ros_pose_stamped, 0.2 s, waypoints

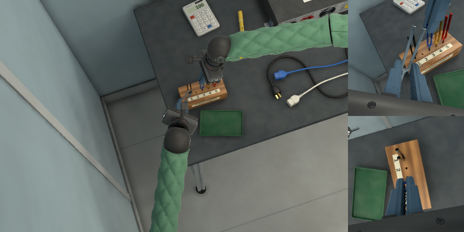R 819 -421 143, 24 23 -94, 69 -72 0, 4. L 837 -304 164, 33 -75 -58, -92 -12 -36, 14. Camera 475 179 1757, 22 -26 -94, -89 -45 -8
right_pose: {position: {x: 0.8194, y: -0.4210, z: 0.1433}, orientation: {x: -0.915, y: -0.367, z: -0.155, w: 0.064}}
right_gripper: {position: 0.0038}
left_pose: {position: {x: 0.8369, y: -0.3035, z: 0.1640}, orientation: {x: 0.613, y: -0.644, z: 0.430, w: 0.156}}
left_gripper: {position: 0.0141}

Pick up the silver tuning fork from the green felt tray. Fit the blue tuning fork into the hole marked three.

right_pose: {position: {x: 0.8191, y: -0.4208, z: 0.1375}, orientation: {x: -0.915, y: -0.367, z: -0.156, w: 0.064}}
right_gripper: {position: 0.0000}
left_pose: {position: {x: 0.8370, y: -0.3034, z: 0.1641}, orientation: {x: 0.613, y: -0.644, z: 0.430, w: 0.156}}
left_gripper: {position: 0.0000}
